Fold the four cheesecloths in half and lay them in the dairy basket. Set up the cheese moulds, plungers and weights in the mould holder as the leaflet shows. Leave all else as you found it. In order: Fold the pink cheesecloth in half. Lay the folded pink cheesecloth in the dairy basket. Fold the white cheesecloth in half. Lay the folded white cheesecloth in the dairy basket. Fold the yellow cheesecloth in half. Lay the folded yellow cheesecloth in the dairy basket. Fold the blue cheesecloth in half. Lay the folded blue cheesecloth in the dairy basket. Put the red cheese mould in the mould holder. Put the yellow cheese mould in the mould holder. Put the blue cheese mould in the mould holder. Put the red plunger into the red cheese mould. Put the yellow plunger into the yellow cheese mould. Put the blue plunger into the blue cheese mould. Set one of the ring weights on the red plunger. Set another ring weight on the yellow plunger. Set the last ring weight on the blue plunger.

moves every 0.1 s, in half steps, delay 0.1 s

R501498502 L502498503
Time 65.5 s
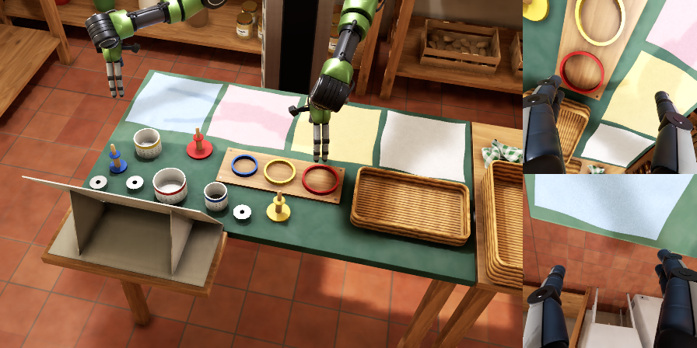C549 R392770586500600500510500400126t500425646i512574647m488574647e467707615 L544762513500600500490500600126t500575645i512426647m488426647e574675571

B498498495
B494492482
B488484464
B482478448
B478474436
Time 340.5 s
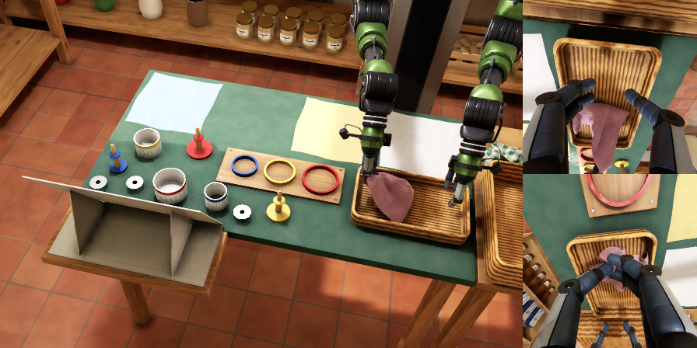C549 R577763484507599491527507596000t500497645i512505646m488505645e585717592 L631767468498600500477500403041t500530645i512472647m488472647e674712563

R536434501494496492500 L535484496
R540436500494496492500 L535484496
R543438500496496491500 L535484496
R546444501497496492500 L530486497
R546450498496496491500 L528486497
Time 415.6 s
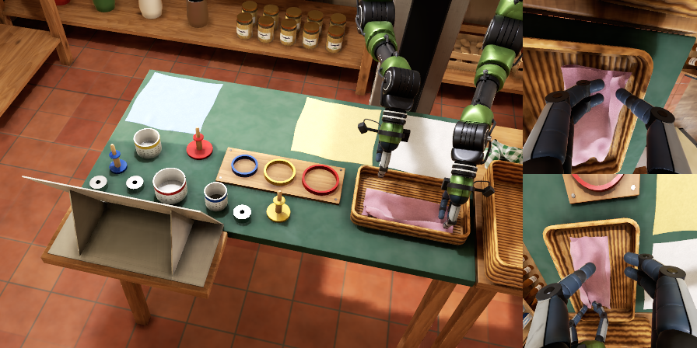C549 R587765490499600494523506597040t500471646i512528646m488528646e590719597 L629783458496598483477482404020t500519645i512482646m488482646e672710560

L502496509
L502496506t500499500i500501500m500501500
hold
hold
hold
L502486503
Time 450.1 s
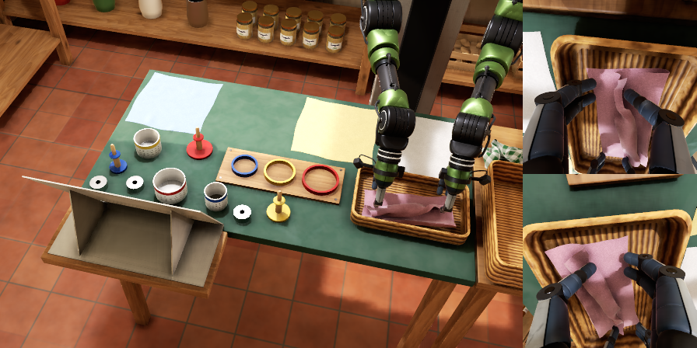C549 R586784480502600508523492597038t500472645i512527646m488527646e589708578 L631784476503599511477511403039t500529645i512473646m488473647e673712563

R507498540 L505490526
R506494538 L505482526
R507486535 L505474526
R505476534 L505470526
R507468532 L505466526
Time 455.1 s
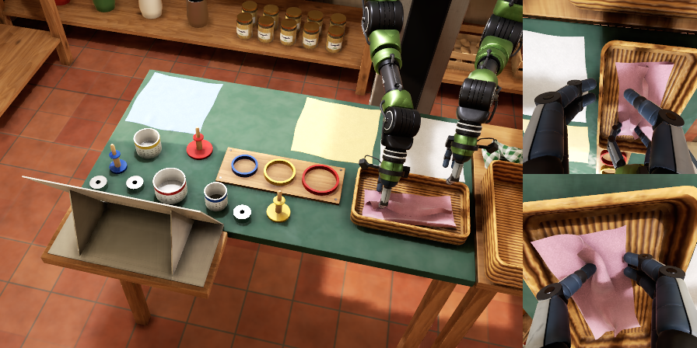C549 R590787480501600502523498597038t500472645i512527646m488527646e591710581 L634768487501600505477505403039t500529645i512473646m488473647e678720577

R502498516
R503498518
R503498520
R503498520
R504500522
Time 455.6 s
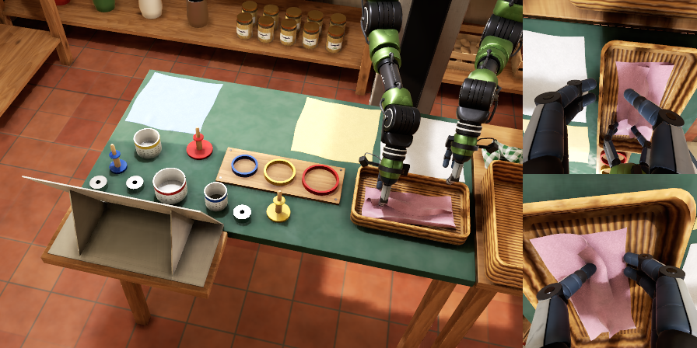C549 R591787483501600502523498597038t500472645i512527646m488527646e591712584 L634768487501600505477505403039t500529645i512473646m488473647e678720577

R504500525
R504498525
hold
hold
hold
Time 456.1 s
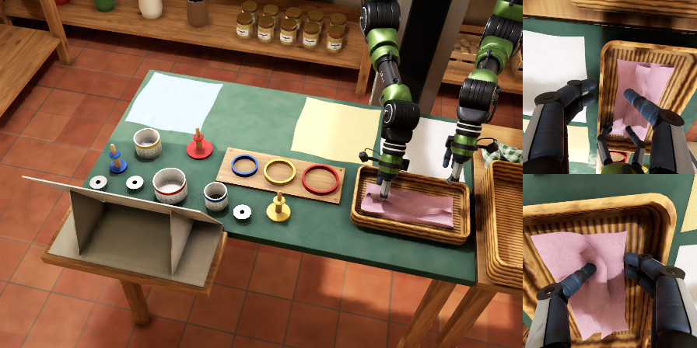C549 R591787487501600502523498597038t500472645i512527646m488527646e591715588 L634768487501600505477505403039t500529645i512473646m488473647e678720577

hold
R501488502 L498500487t500497500i500503500m500504500
R501478502 L494500472497500500500t500496500i500504500m500505500
R500468503 L490502457t500496500
R498462501 L488504451496500501500i500501500
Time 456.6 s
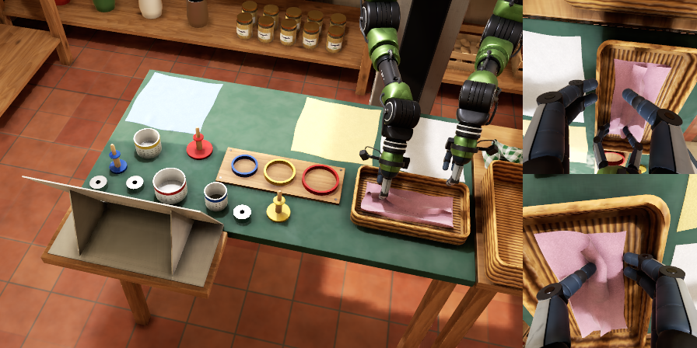C549 R591785487501600502523498597038t500472645i512527646m488527646e591715589 L633768484501600505476505403033t500526645i512476646m488476647e678719575

R496462498501500502500 L487506447t500488497i500509498m500509498
R496464498 L487506447496500501500t500497500i500502500m500503500
R496474498 L491504462t500490497i500508498m500509498
L496502478t500505502i500497501m500496501
hold
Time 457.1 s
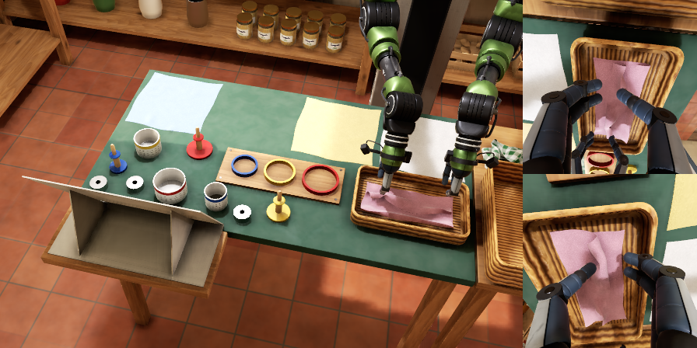C549 R591779487500600503523497597038t500472645i512527646m488527646e591715589 L631770474501600503476503403017t500517643i512482645m488484645e674714567

L500498500498500501500
Li500498501
hold
Rt500504500i500496500m500496500 L500500500
R499496498497500500500t500505500m500495500 L496504485498498501500
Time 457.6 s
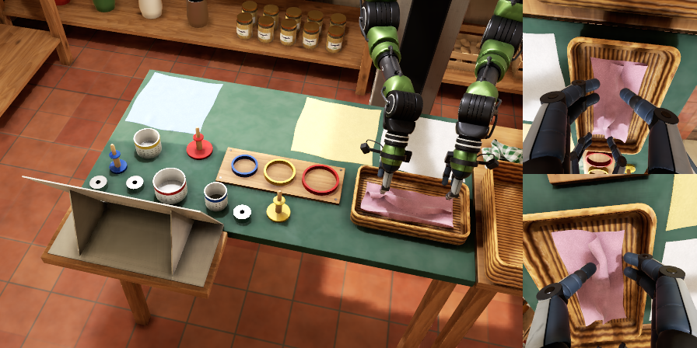C549 R591779487500600503523497597038t500472645i512527646m488527646e591715589 L631769474501600502476502403028t500523646i512478647m488478647e674714567

R494492492i500496500 L493510470
R486492481t500503499 L490514457496498501500
R479492468497500500500t500510497i500492498m500493498 L491518454
R472494456t500503500i500499500m500498500 L490520457496500501500
R467494447496500501500t500498501m500501501 L492522463
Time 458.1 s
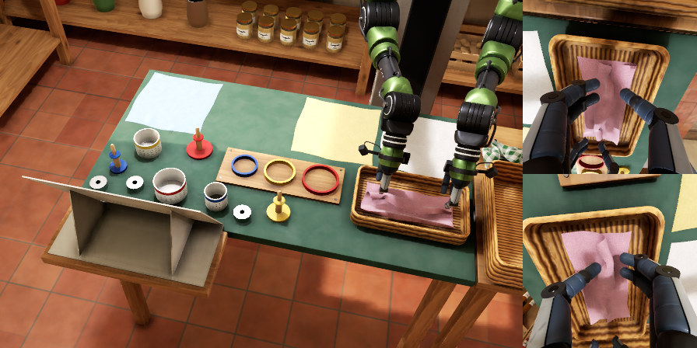C549 R588778483501600501523499597022t500481644i512520645m488520646e590714587 L629772467500600501477501403028t500523646i512478647m488478647e672711562

R467496447m500503501 L494522472
R471496452i500501501 L496524481
R478498464 L496524485
R485502476 L498528491
R491512484 L500530493
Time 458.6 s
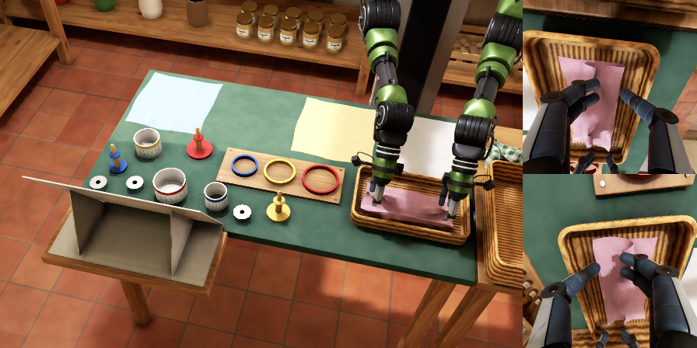C549 R583777473500600500523500597028t500477645i512522647m488522647e588707577 L628777462500600500477500403028t500523646i512478647m488478647e670706556

R494522492 L499534496
R496532495 L500534497
R498538497 L499532498500500500500
R499540498500500500500 L500532500
R500536500 L500528500
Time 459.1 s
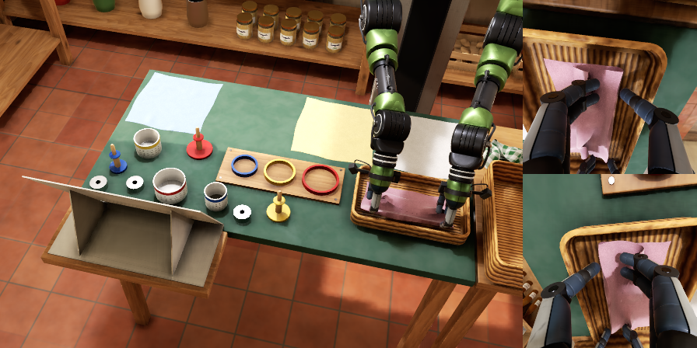C549 R582783471500600500523500597028t500477645i512522647m488522647e588704573 L627784460500600500477500403028t500523646i512478647m488478647e668702552

R500526503 L501520502
R500512503500500500500
L501500504500500500500
hold
hold
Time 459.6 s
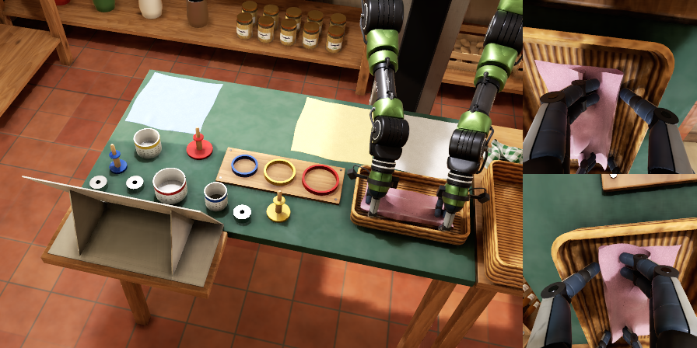C549 R581787471500600500523500597027t500477645i512521647m488522647e587701570 L627787460500600500477500403028t500523646i512478646m488478647e667700550

hold
R502500506t500505500i500495500m500495500 L502500506t500494500i500505500m500505500
R502500509 L503500508
R503500510i500495500m500495500 L503500510t500494500m500505500
R503500510t500505500i500495500m500495500 L503500510t500494500i500505500m500505500
R503500510i500496500m500495500 L503500510t500494500m500505500
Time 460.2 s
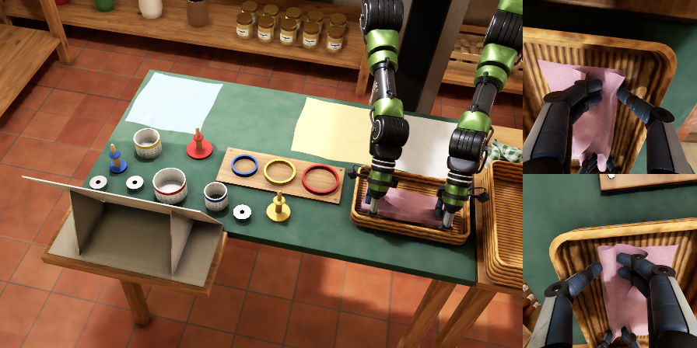C549 R582787472500600501523499597019t500482645i512517646m488518647e587702570 L627787461500600501477501403019t500518646i512482646m488482647e667700550

R503500510t500505500i500496500m500495500 L504500512t500494500i500504500m500505500
R503500510t500505500i500496500m500495500 L504500512t500494499i500505500m500505500
R501500512t500505500i500496500m500495500 L504500512t500493499m500505500
R501500512t500505500i500496500m500495500 L504500512i500505500m500505500
R501500512t500506500i500496500m500495500 L504500512t500494500i500505500m500505500
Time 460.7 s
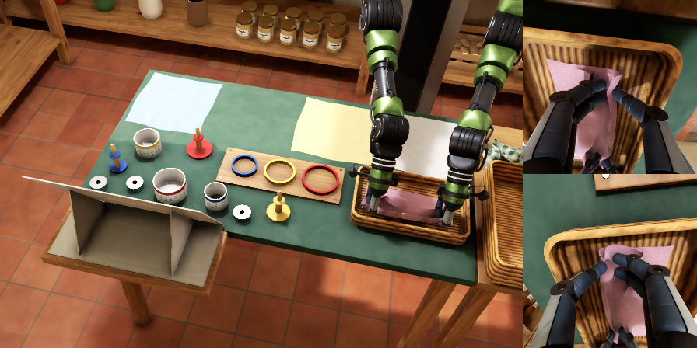C549 R582787473500600500523500597007t500488646i512512646m488511647e588704573 L628787462500600500477500403006t500511646i512488646m488489647e668703553

R501500512t500506500i500496501m500495500 L504500512t500494500i500505500m500506500
R501500512t500506500i500496501m500494500 L504502512t500499499i500505500m500506499
Rt500502499i500495500m500494499 L503502510i500506500m500507499
R502502509i500494499m500492499 Li500506499m500507499
Ri500493499 Li500506500
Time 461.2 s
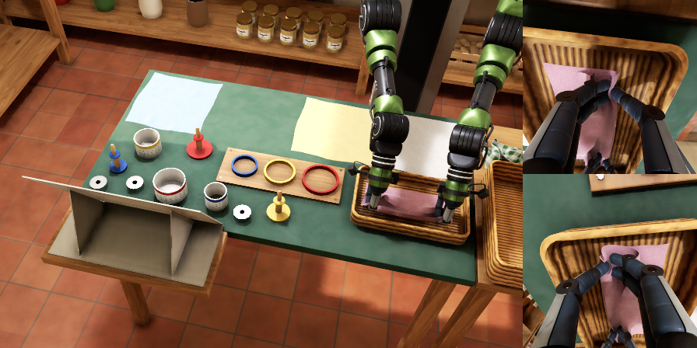C549 R582787474500600500523500597000t500491647i512507647m488507648e588705575 L628787464500600500477500403000t500510647i512493647m488494647e669704555

Rt500511495i500494497m500493496 Lt500491496i500505497m500506497
Rt500525488i500485492m500484491 Lt500478489i500514492m500515492
Rt500535478i500477486m500475485 Lt500468480i500523486m500523486
Rt500537475i500475484m500472483 Lt500466478i500525485m500525485
Lt500468479m500525485
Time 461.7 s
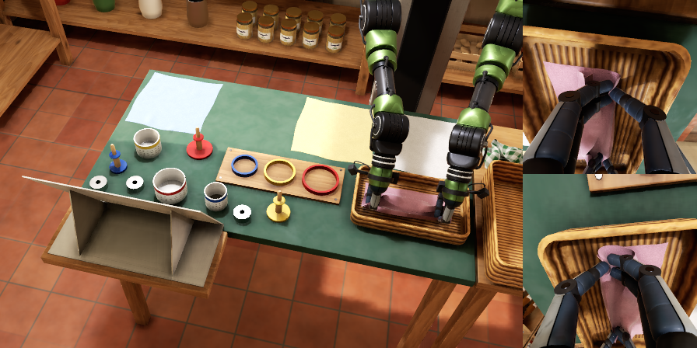C549 R582787475500600500523500597000t500490647i512504646m488506648e588706575 L628787464500600500477500403000t500508645i512496646m488498646e669705555

Ri500475485
hold
R498500504 L504500505
R501486504 L504488505
R501472504497500500500 L502472506498500501500
R502454506496500501500 L502456506496500501500
R503442508494500502500 L503442508494500502500
R502436509494500502500 L503434508494500502500
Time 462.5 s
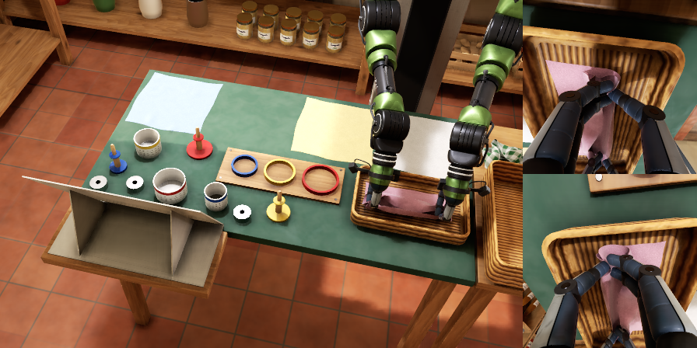C549 R583784475501600499523500597000t500491646i512504646m488506648e588707577 L628784464500600500477500403000t500506644i512497646m488498646e670707557

R503432508494500502500 L503432508494500502500
R502430506494500502500 L504430505493500500500
R502428503494500502500 L502430503493500500500
R501428502492500503500 L503428500493500500500
R499430498491500502500 L502430499491500502500
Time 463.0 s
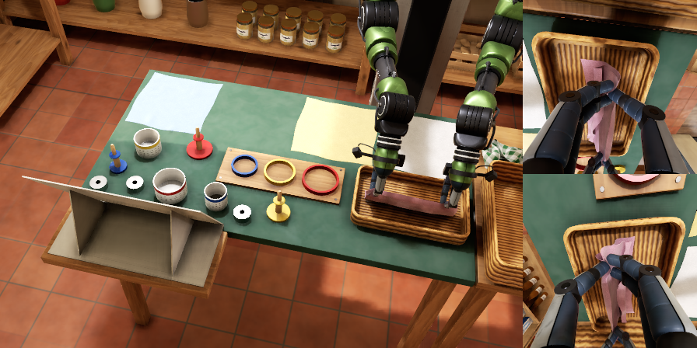C549 R583771476499600495523505597000t500491646i512504646m488506648e588711582 L628771465499600495477495403000t500506644i512497646m488498646e672711562

R498432494490500503500 L501432494491500502500
R497436490491500502500 L500436490490500503500
R498442487491500502500 L499440486491500502500
R498446484491500502500 L500446483491500502500
R498454484491500502500 L500454483491500502500
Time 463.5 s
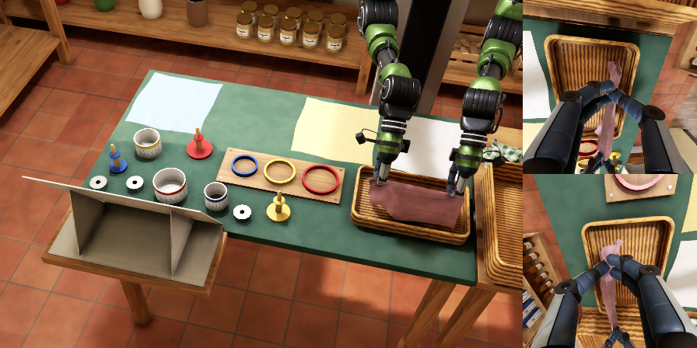C549 R583760474498599489523511597000t500491646i512504646m488506648e589712584 L628760464497599489477489403000t500506644i512497646m488498646e673712564

R496460485492500503500 L499462486491500502500
R498472491 L500474490
hold
hold
R498498501 L501496502
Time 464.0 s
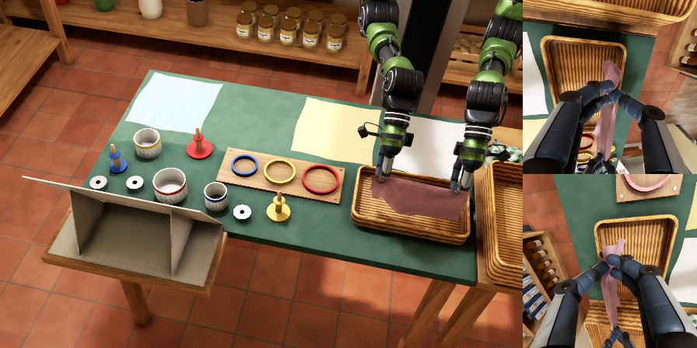C549 R582752471496599485522516596000t500491646i512504646m488506648e589711583 L628752460496599484477484404000t500506644i512497646m488498646e673711563

hold
hold
hold
hold
hold
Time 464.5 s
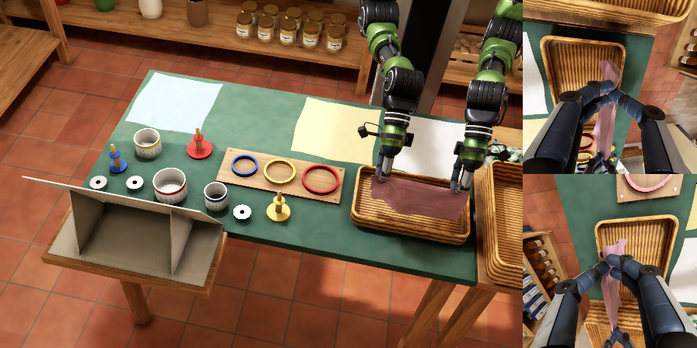C549 R582752471496599485522516596000t500491646i512504646m488506648e589711582 L628752460496599484477484404000t500506644i512497646m488498646e673711563

hold
hold
hold
hold
hold
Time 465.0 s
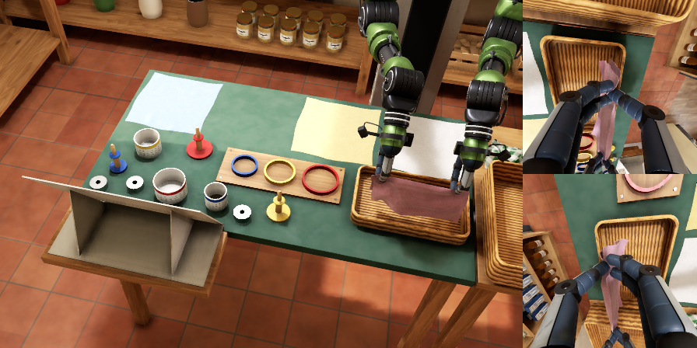C549 R582752471496599485522516596000t500491646i512504646m488506648e589711582 L628752460496599484477484404000t500506644i512497646m488498646e673711563

hold
hold
hold
hold
hold
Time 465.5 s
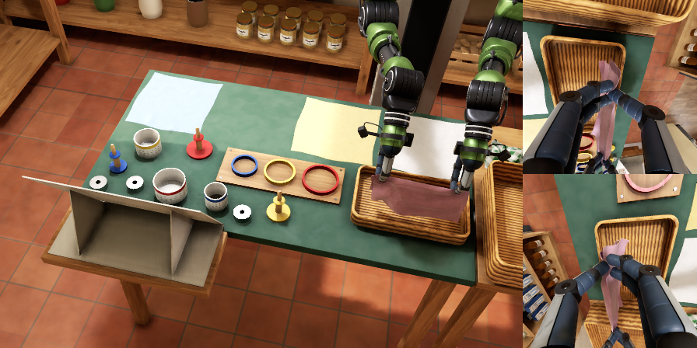C549 R582752471496599485522516596000t500491646i512504646m488506648e589711582 L628752460496599484477484404000t500506644i512497646m488498646e673711563

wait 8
R508498527502500499500 L508498527502500499500
R514498552 L513498550503500500500
R521498574504500499500 L518500574504500499500
R521498584506500498500 L520500583506500498500
R521500584506500498500 L521500584508500497500
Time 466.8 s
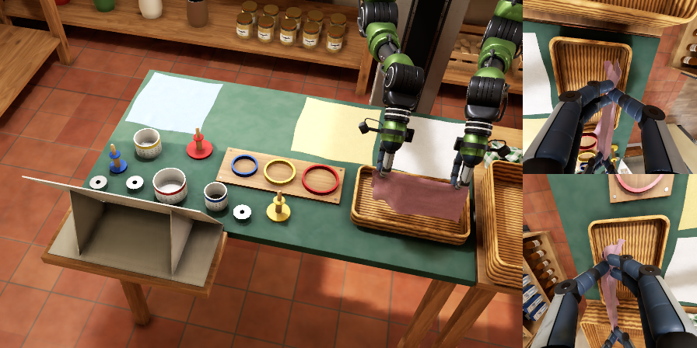C549 R583752475497599485522515596000t500491646i512504646m488506648e589714587 L629752464496599485477485404000t500506644i512497646m488498646e674714567

R520502583509500498500 L520502583509500498500
R519504578 L520504580509500498500
R519504576509500498500 L521504577
R517504572 L518504574506500498500
R517504570506502498500 L517506570506500498500
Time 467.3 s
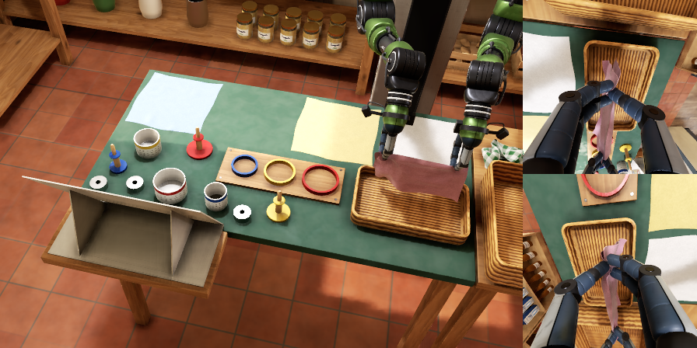C549 R588752492498599490523511597000t500491646i512504646m488506648e590720599 L633752481497599490477489403000t500506644i512497646m488498646e679720578

R515506564506502498500 L515506564508500497500
R513508558506500498500 L515508556
R511512547506500498500 L512510546506500498500
R509516541 L510516540
R508524534504500499500 L508526534504500499500
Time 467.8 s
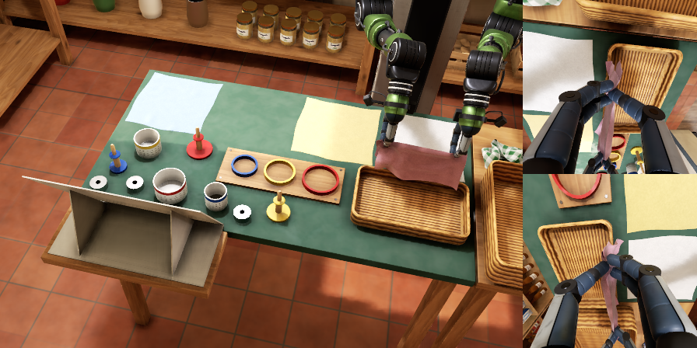C549 R590753503499600493523507597000t500491646i512504646m488506648e591723608 L636753492499600493477493403000t500506644i512497646m488498646e683723586

R507536530504500499500 L508536531504500499500
R505542524 L505542524504500499500
R503544518503500500500 L503542518
R500538503 L500538503
R496530485 L498530487
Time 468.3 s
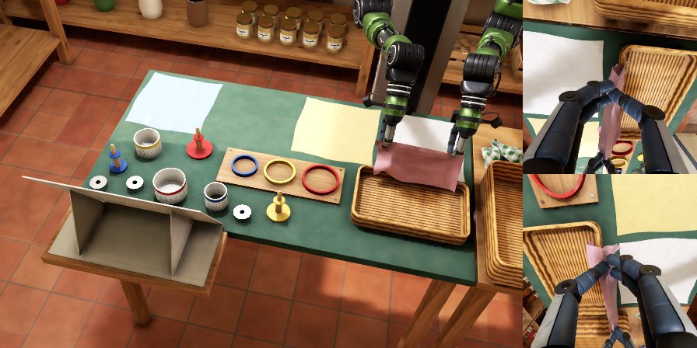C549 R592760509499600496523504597000t500491646i512504646m488506648e591725613 L637760499499600496477496403000t500506644i512497646m488498646e685725590

R492522466 L492524466498500501500
R489520453497500500500 L489520453
R486520445 L488520444496500501500
R486520445496500501500 L488520444
R487522447496500501500 L489522446496500501500
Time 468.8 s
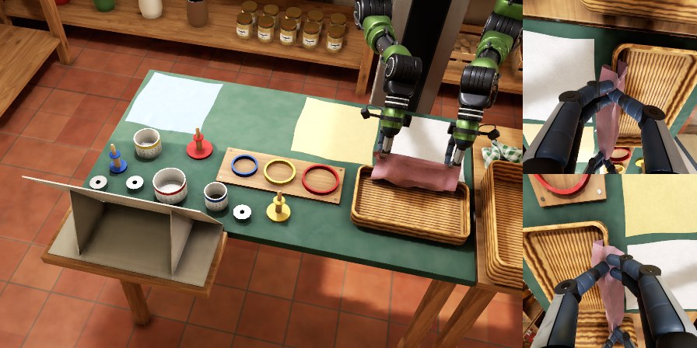C549 R591766503499600496523504597000t500491646i512504646m488506648e590723608 L636766492499600496477496403000t500506644i512497646m488498646e683723586

R487524450494500502500 L489524448496500501500
R488526451 L490526450496500501500
R488526451496500501500 L488526451496500501500
R489528453496500501500 L489528453496500501500
R488528454496500501500 L491528454494500502500
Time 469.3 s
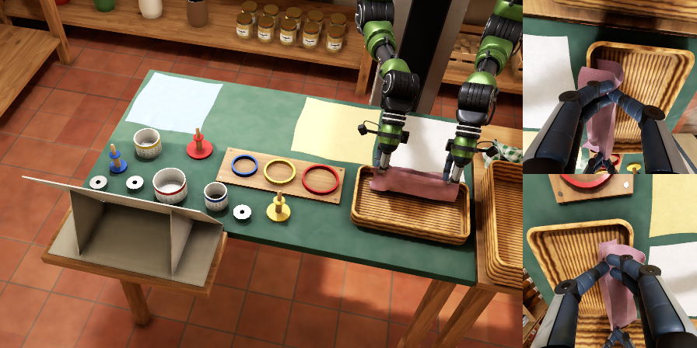C549 R588771493499600494523506597000t500491646i512504646m488506648e590721600 L633771482499600494477494403000t500506644i512497646m488498646e679720578

R489530456496500501500 L491530454
R489530458496500501500 L490530457
R490530460496500501500 L491530459496500501500
R489528463496500501500 L492528463
R492524466 L493526468
